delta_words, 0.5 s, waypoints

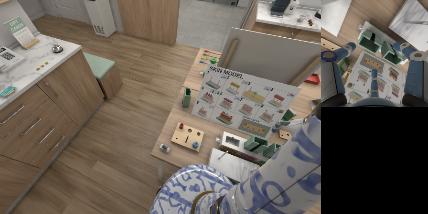R 510 565 224, 4 100 -1, -93 4 37, 96, tips 0 -56 146, 48 28 146, -48 27 147. Base. Camera 732, 0 81 58, 100 0 0

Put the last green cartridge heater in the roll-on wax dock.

R left 136 up 56 away 130 ccw 18 tipright 1 open 1t500500500i500500500m500500500
